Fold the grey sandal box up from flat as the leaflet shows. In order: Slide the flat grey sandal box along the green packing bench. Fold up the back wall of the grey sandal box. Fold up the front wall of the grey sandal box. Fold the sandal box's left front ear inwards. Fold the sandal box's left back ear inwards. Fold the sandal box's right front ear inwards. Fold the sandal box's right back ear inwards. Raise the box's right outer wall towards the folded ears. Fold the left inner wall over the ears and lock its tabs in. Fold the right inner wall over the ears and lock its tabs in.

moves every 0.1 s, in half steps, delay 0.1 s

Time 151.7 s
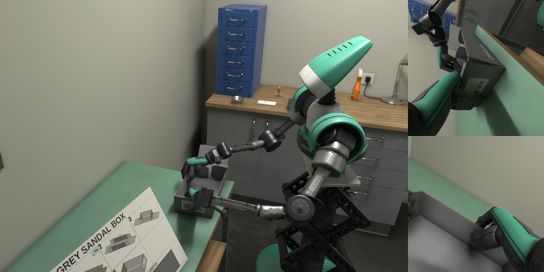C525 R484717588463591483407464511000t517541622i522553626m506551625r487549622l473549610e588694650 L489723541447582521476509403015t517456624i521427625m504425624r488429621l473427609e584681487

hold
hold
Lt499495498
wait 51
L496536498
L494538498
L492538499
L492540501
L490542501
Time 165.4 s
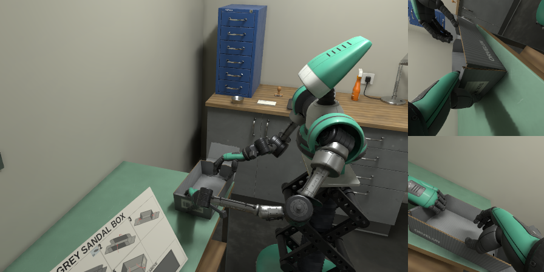C525 R525704577465592486410470532046t543534623i522599624m504592629r487584623l471580609e598700648 L488724542446581522474508404004t515452624i520434623m505431623r488430622l473428609e584681488

Rt503562455i503529481m501546479r496552477l490536480
Rt487542469m501527481r497533479l493527480 Lt506470484i500512497m500506499r500507498
Rt489517488i501506494m500506495r499509493l497510492
Rt498498503i497494506m500492506r500497502l499503497
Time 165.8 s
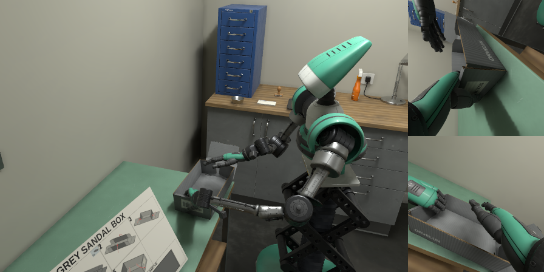C525 R524704577464592486410470532027t561602575i526639602m504649607r483642601l461619589e598700648 L488724542446581522474509404004t515452624i520434623m505431623r488430621l473428609e584681488

Rt497485511i491465523m499454520r501476515l501492507
Rt488472513i491431528m500412501r504428512l506458515
Rt475461507i496421514m502411462r507408475l514426496
Rt468459495i499447502m503446453r506431450l514433468
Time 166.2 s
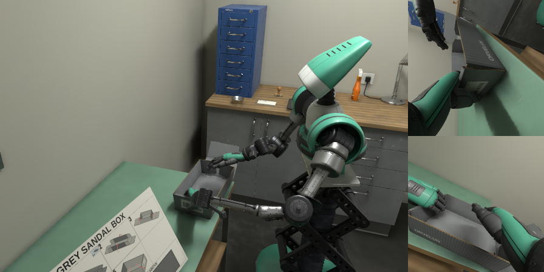C525 R524704577464592486410470532000t551582588i517590628m504576621r485587620l466591603e598700648 L488724542446581522474509404004t515452624i521434624m505431623r488430621l473429609e584681488

Rt477470493r503474455l503464458
Rt486484496m500497492l504492473
Rt494495497m500499494r500500494l504500491
R494500496500498500500i500497499m500500495l502500497
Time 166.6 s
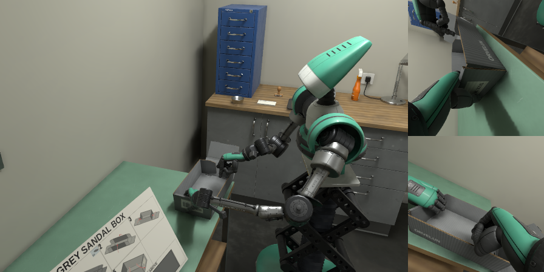C525 R524704577464592486410470532000t524547582i517553626m506543579r490540569l476539563e598700648 L488724542446581522474509404004t515452624i521434624m505431623r488430621l473429609e584681488

R469496486502484502500t499498498i500495499 L500516498498498502500
R438490475502470506500 L500516498496498502500
R421486468503462508500 L500516498494498502500
R419486466501462510500e455470514 L500516498494500502500
